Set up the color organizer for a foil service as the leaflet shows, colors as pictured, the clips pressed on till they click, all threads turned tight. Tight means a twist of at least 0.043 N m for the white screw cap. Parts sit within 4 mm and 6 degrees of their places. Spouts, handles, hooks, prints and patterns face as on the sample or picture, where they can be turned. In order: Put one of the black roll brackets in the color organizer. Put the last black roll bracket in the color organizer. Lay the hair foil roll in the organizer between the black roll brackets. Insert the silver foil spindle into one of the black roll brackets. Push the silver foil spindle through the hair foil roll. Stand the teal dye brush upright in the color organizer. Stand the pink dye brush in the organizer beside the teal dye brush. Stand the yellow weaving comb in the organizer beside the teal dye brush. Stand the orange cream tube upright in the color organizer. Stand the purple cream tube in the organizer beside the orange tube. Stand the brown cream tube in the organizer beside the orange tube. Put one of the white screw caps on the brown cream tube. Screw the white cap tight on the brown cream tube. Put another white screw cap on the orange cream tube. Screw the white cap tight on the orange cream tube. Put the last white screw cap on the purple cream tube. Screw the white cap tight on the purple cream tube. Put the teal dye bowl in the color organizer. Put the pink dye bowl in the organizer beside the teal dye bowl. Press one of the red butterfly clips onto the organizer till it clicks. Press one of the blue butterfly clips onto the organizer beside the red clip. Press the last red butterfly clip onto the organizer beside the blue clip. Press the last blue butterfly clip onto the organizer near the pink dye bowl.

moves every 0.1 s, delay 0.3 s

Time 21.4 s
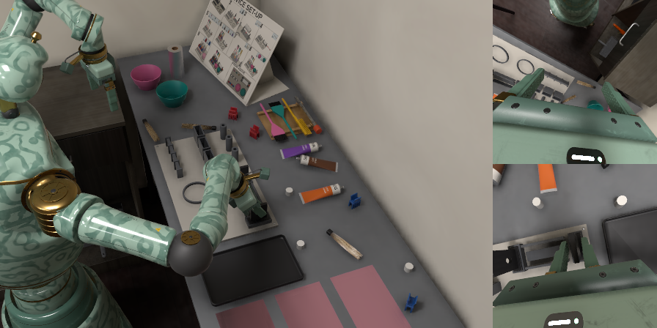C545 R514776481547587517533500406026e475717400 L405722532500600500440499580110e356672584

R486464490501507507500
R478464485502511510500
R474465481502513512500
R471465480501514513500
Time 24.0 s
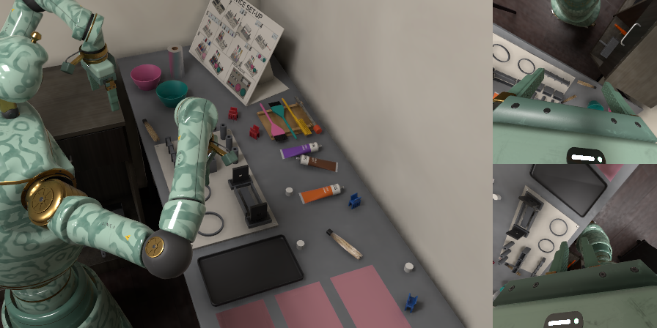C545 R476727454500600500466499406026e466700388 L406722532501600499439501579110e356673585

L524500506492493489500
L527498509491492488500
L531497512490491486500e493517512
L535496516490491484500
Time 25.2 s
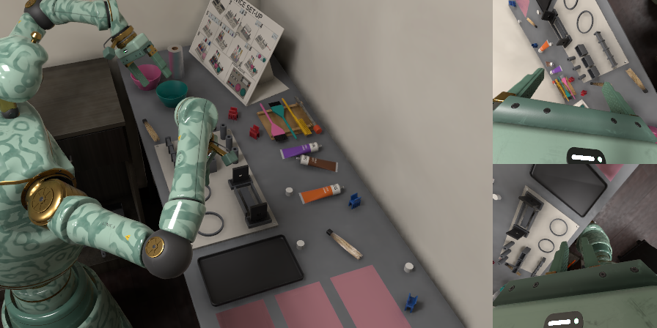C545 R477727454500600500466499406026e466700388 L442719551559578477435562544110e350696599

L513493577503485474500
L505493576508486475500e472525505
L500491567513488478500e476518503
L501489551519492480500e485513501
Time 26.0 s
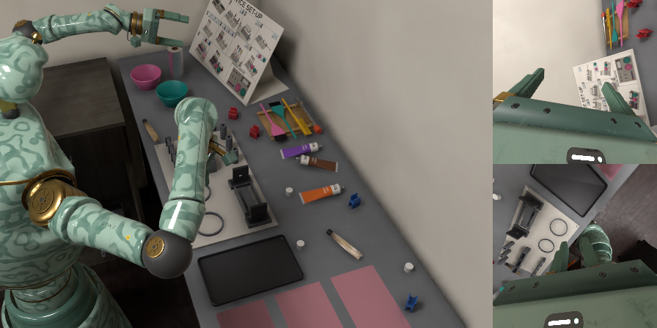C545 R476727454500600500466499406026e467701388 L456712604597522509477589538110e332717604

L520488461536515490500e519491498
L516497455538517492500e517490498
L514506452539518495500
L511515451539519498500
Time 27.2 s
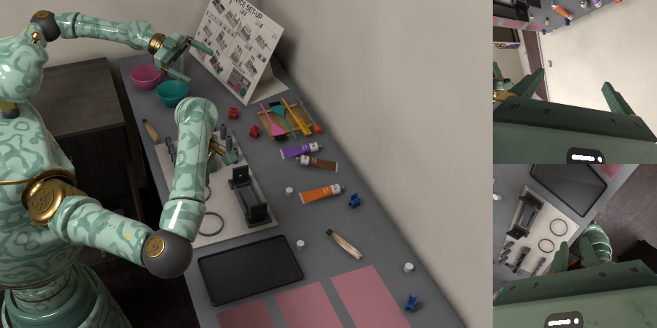C545 R477727454500600499466499406026e467700388 L469724567584526453554469578110e351705600

L482545536539509517500e514485491
L481535545539508517500e513483490
L480525552538505517500e511483491
L479515557537503517500e509485491
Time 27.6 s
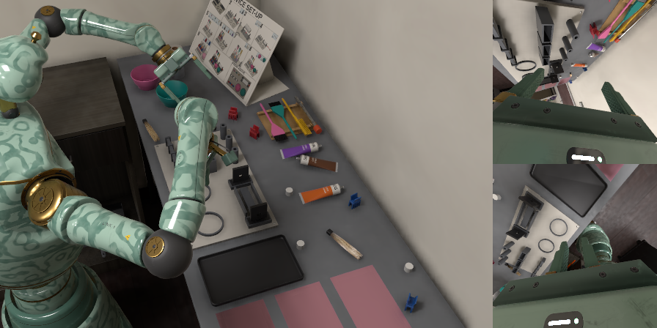C545 R476727454500600499466499406026e467700388 L463748571564567463576449539110e357699597

L480506559535501516500e509487491
L480499559534499515500e509490492
L481494555531497513500e507492493
L481491551528496512500e506494494
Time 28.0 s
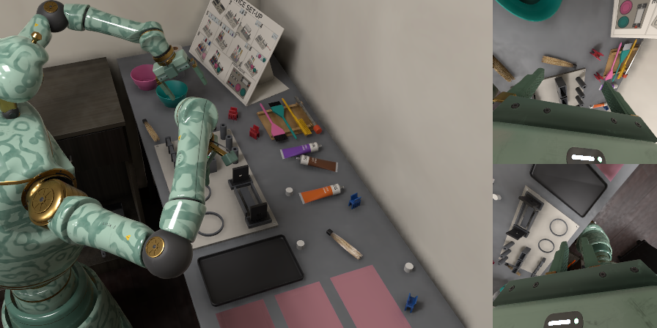C545 R477727454500600499466499406026e467700388 L455759592543590501590457505110e361693594

L482488546525496510500e504496496
L482486542523495509500e504498497
L483487536521494508500e504503499
L486488531519495507500e505504499
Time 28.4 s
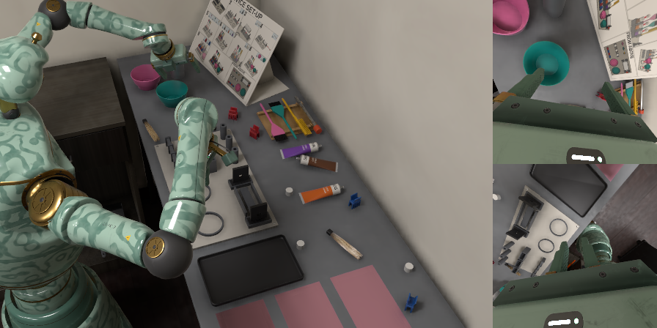C545 R477727454500600499466499406026e467701388 L447758615524587542597477492110e364690591

L488488527517495505500e502502499
L489487523515496504500e502501499
L490487518513496503500e501502500
L491489515511496503500e502503500
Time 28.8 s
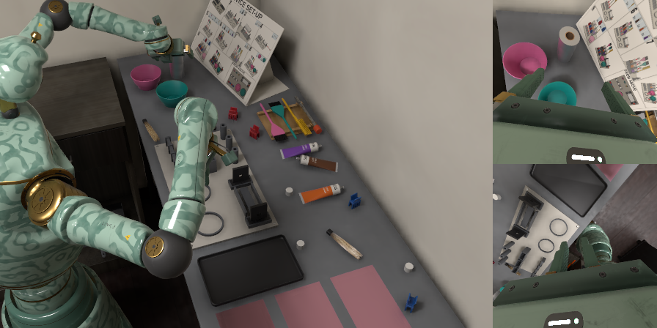C545 R476727454500600500466499406026e467700388 L440753631511573568599491494110e365690590

L493490512509497502500e502502500
L494493509507498502500e502502500
L496493506505498501500e500501500
L497495504504499501500
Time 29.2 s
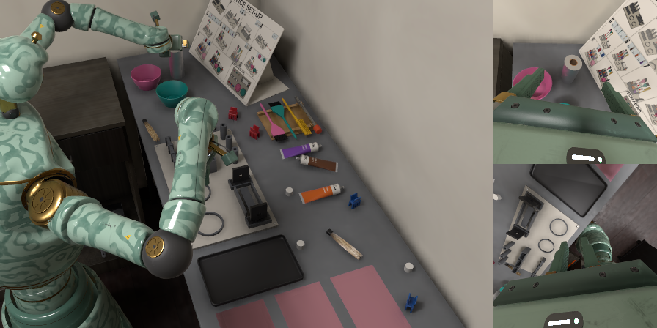C545 R477727454500600500466499406026e467700388 L436747640503559581600496498110e366691590

hold
hold
hold
L501514503501500500470
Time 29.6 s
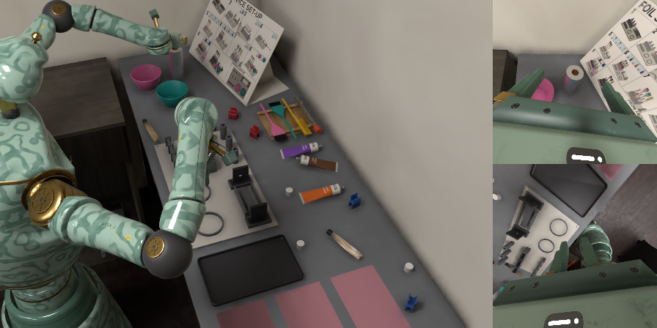C545 R476727454500600500466499406026e467701388 L434745643500552585600499501110e366692590

L502529506
L503544509502501501500
L503549510503501501500
L502548509503501501500
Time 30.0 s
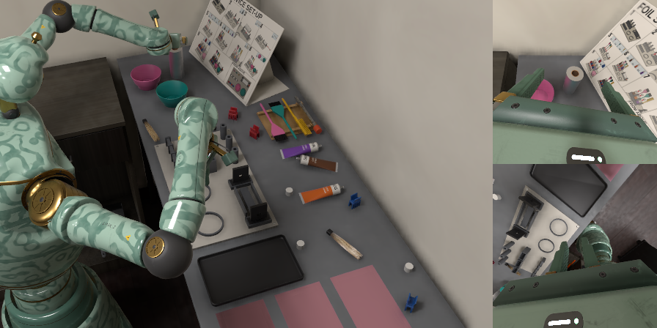C545 R476727454500600500466500406026e467700388 L434746643500551586600499500108e367693590

L502538507502501501500
L501521503
hold
hold
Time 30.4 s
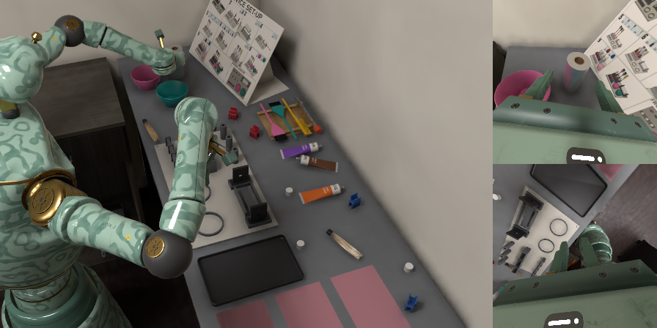C545 R476727454500600500466499406026e467701388 L436766647500548588600500500080e372706591

hold
hold
hold
L500506510501500500500
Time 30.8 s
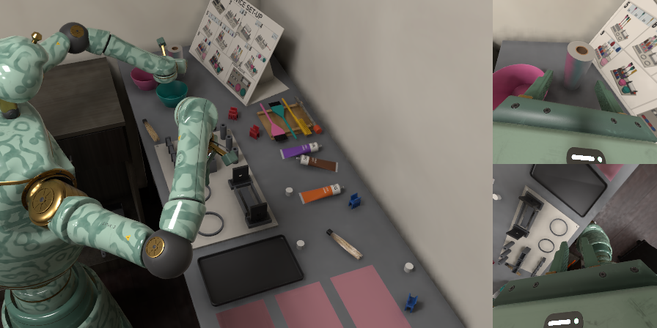C545 R476727454500600500466499406026e467701388 L436771648501548588600501499080e373710590

L501512519
L501515523
L501512522
L500510521
L500510519
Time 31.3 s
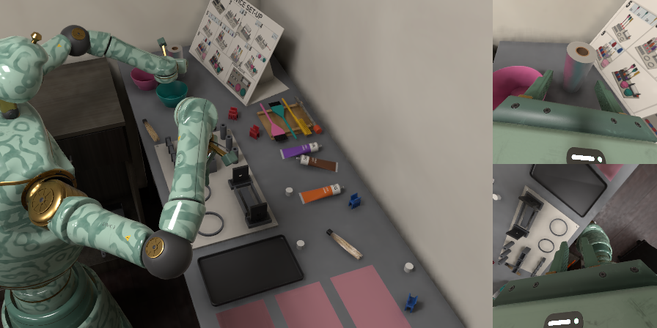C545 R476727454500600500466499406026e467701388 L436773652500547588600501499080e374713590

L500507512
hold
hold
L499499500500500499472
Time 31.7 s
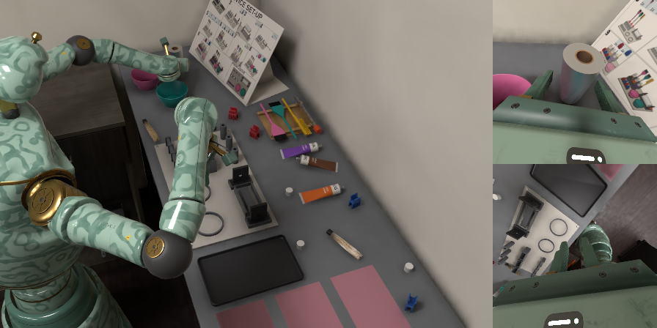C545 R476727454500600500466499406026e467701388 L437778661500547588600501499080e376721589

hold
L499499500500500500500
hold
hold
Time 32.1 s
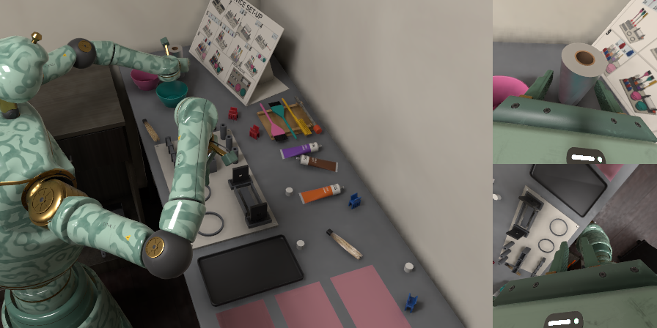C545 R476727454500600500466499406026e467701388 L437779662501547588600501499065e376722589

L500500500500500500497
hold
hold
hold
L499477500500500500495
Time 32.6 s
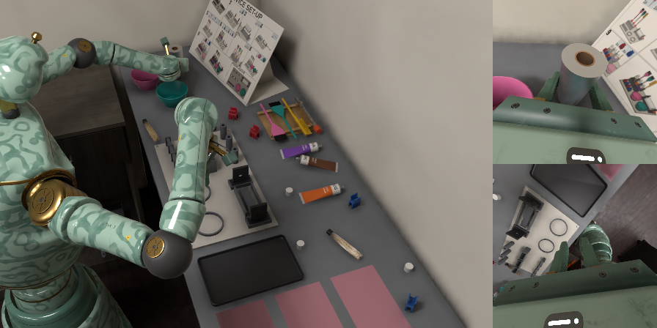C545 R476727454500600500466499406026e467701388 L437779662501547588600501499054e376722589

L499454500
L499437501
L499438499
L499440499
L500440500
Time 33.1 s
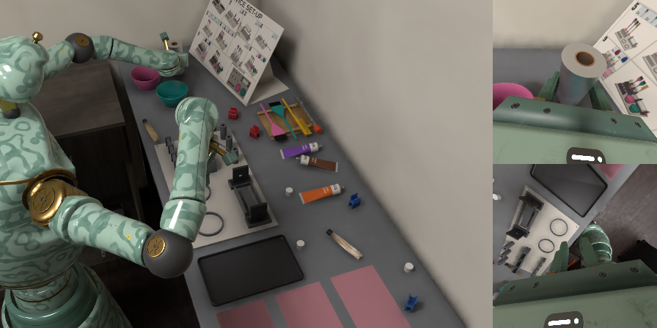C545 R477727455500600499466499406026e467701388 L437771662500547588600501499054e374716590

L500440500
L499440499e496470494
L499442499e498473493
L499442499e500475491
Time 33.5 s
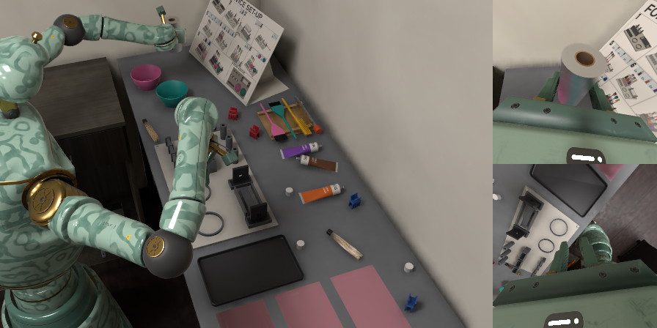C545 R477727454500600499466499406026e467701388 L437747662500547588600501499054e370702591

L500442499e502476488
L500446499e504482489
L499463499e503489493
Le502495497
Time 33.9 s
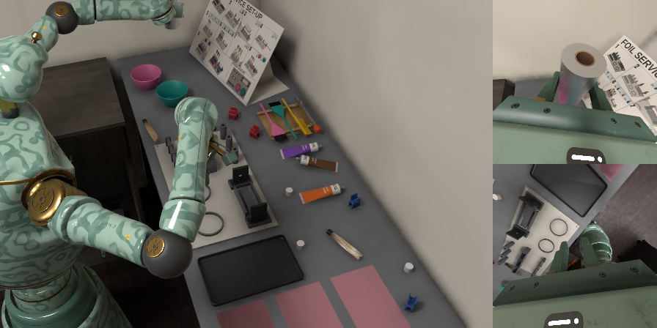C545 R476727454500600499466499406026e467700388 L437723662500547588600501499054e369691588

hold
hold
hold
L499498499501500500500 B501500494
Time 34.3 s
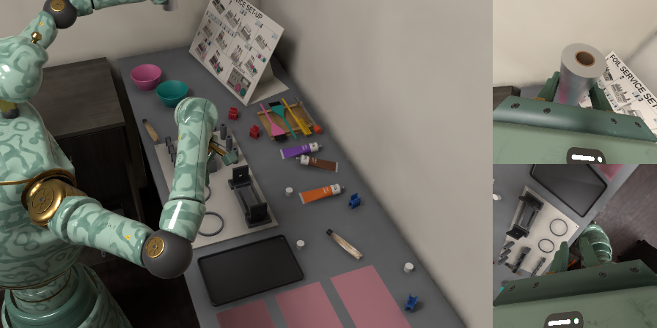C545 R476727454500600500466499406026e467700388 L437709662500547588600501499054e370685585

B503501484
B506502472
B509503461
B511503450
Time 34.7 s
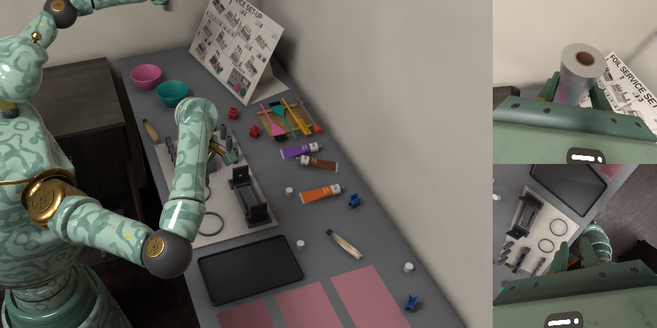C545 R476727454500600499465499406026e466700387 L437709662501547588600501499054e371685585

B513503442
L500498498 B515503434
B516504427
B517504422
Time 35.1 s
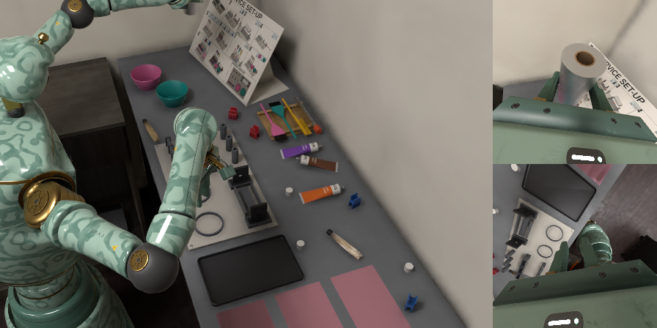C545 R477727443500600499456499410026e460700378 L460709655510547588599501488054e385685585

B518505419
B518505418
B518504418
B517504421
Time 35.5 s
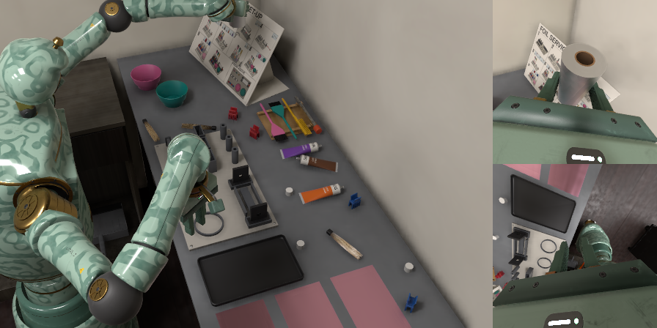C545 R475727425500600500441499420026e444700362 L496709636525547585596501471054e414686580

B516504424
B515504430
B514503437
B512503446
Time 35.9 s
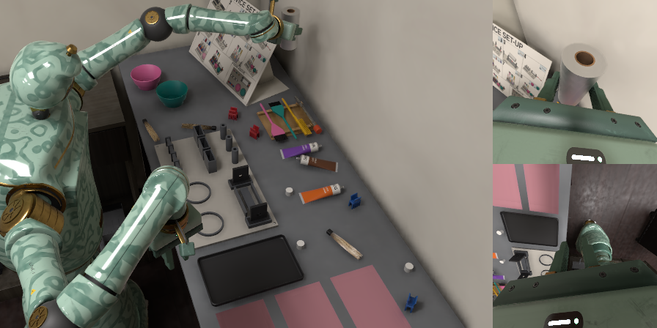C545 R466727400499600500422499438026e422700349 L541709598546547575585501447054e444686567

B510503455
B508502466
B505501478
B502501489
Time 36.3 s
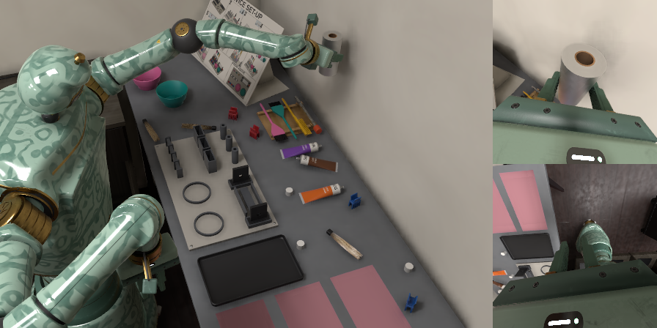C545 R456727384499600500411499453026e404700342 L566709565559547566574501432054e465686552

hold
hold
hold
hold
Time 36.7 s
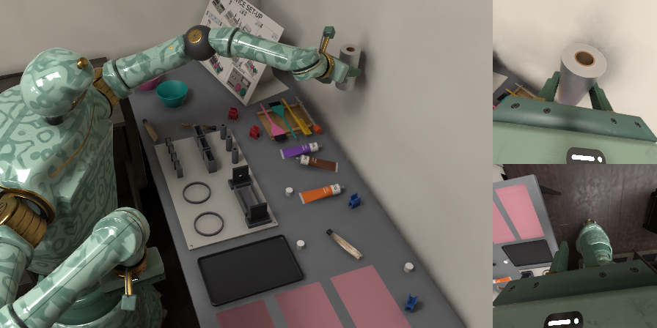C545 R451727378499600500408499460026e396700340 L575709550564546561568501427054e472686545

hold
hold
hold
L491504494494499499500
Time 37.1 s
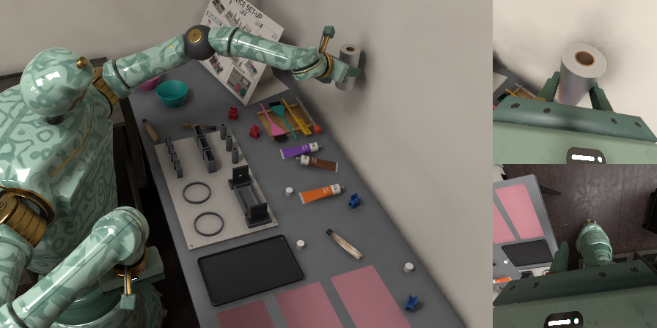C545 R451727379499600500408499460026e396700340 L574709551564546561568501427054e472685546

L483510487486499499500
L474515481480497499500
L470518478476496499500
L468521475474495499500
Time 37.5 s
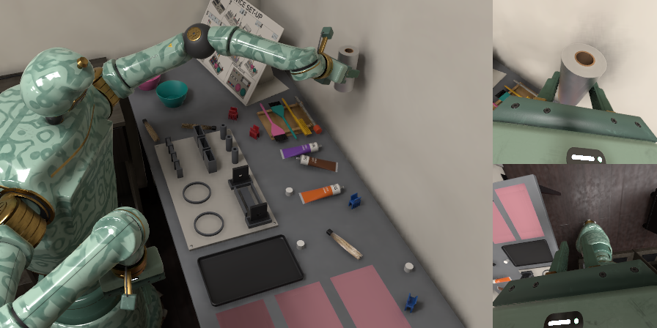C545 R451727378499600500408499460026e396700340 L572711549564549559569497428054e472685547

L467522474474494500500
L467523474474493502500
L467524475474493503500
L467525475475492504500
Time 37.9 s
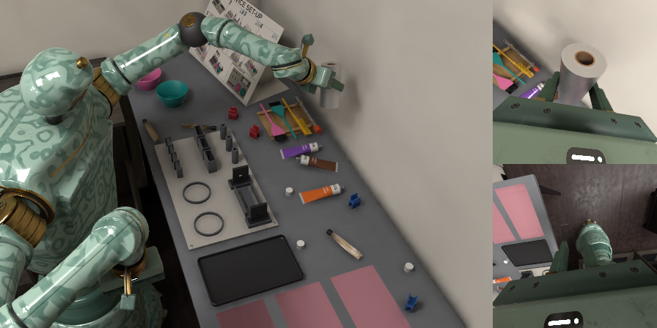C545 R451727379499600500408499460026e396700340 L561719540562566542573472437054e468683557

L466526475475491505500
L466526474475491506500
L467526474476491507500
L466526474477490508500
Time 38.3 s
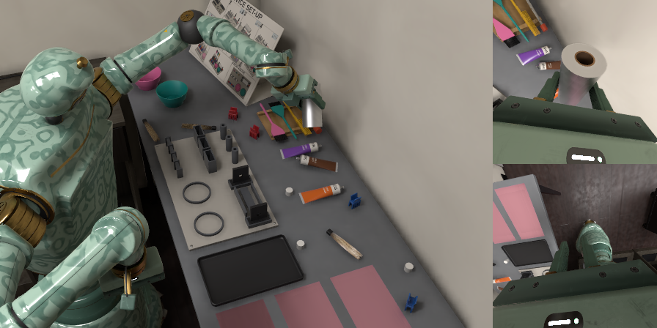C545 R451727379499600500408499460026e396700340 L547729529555580522580456459054e466687567

L466526474477490509500
L465525474477489510500
L465525474478489512500
L466525474479489513500e497521511
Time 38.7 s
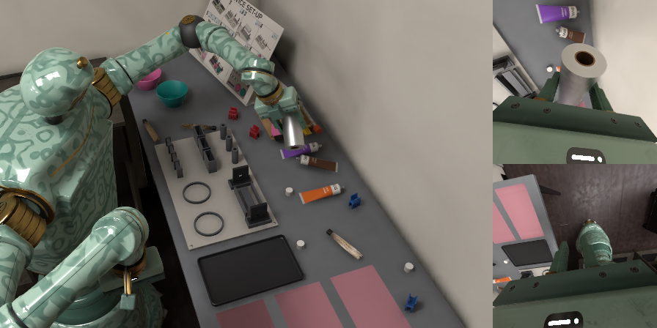C545 R451727379499600500408499460026e396700340 L534741519546589501588455486054e465695575

L466525474479489513500e496522511
L465524474479489514500e496524510
L465525475481490515500
L469531478484491515500
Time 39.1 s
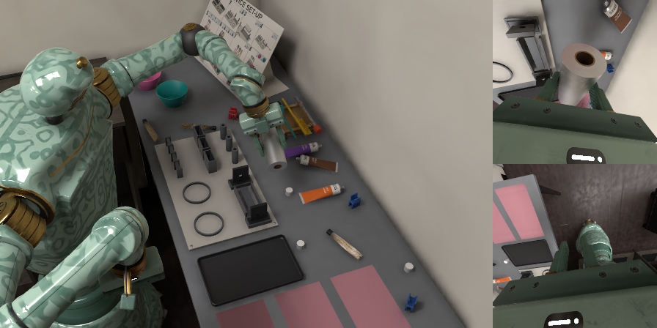C545 R451727379499600500408499460026e396700340 L520752508532592479595470512054e464704580

L475538482487493512500
L485539489492495507500
L493534496496498503500
L497520499499500501500
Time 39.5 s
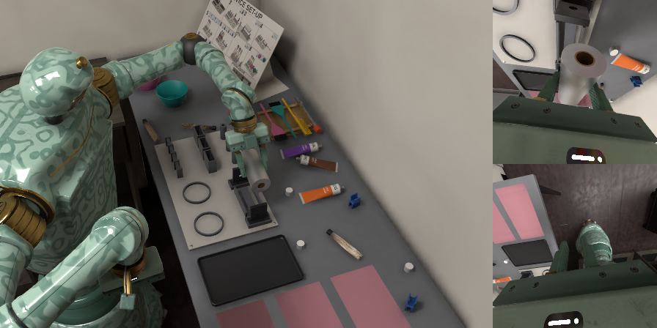C545 R451727379499600500408499460026e396700340 L508762499520590462595491529054e463714583

hold
hold
hold
hold
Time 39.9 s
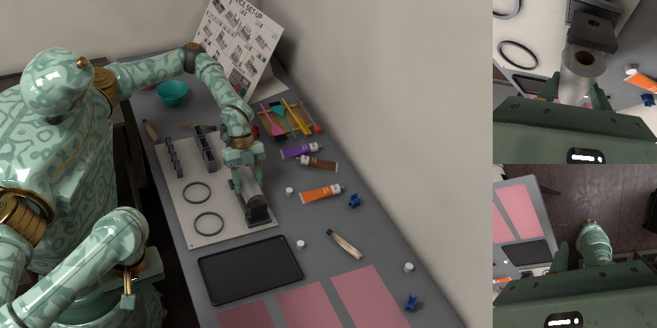C545 R451727379499600500408499460026e396700340 L505776496515588456594500533054e462723584

hold
L499497501
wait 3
L500505500
L500511500
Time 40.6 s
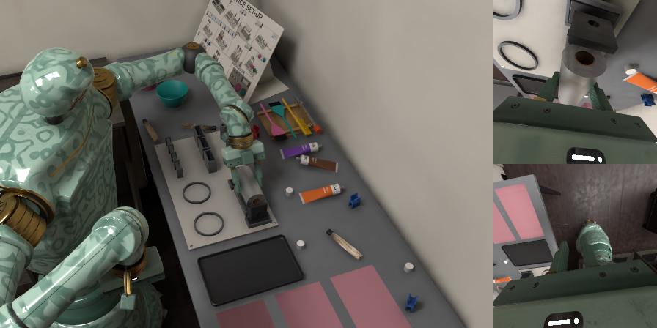C545 R451727379499600500408499460026e396700340 L504775497515589456594500533054e462723584

L499513501
L499511501
L499510501
L499509500
L499505500
